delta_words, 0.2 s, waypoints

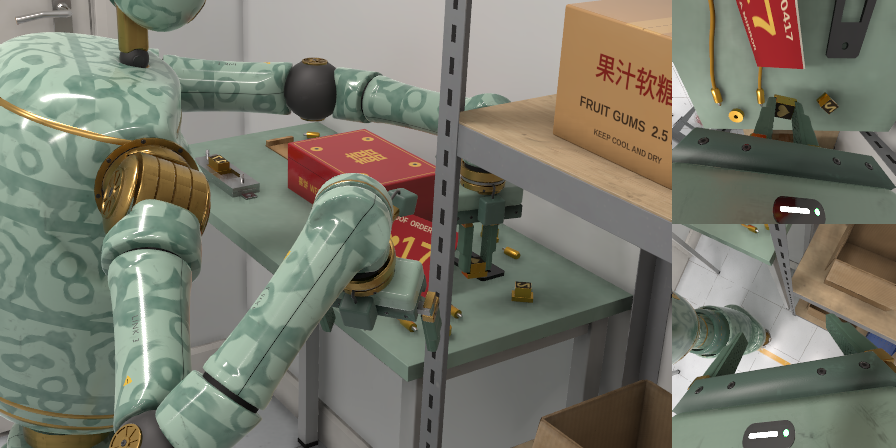R 59 601 1078, 18 84 51, 94 0 -33, 110. L 217 708 1477, -2 100 0, 94 2 33, 23. Base. Camera 1581, 1 40 91, 100 -2 0

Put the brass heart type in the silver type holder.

R right 0 L left 2 up 36 away 3 cw 10 close 23 B500500500
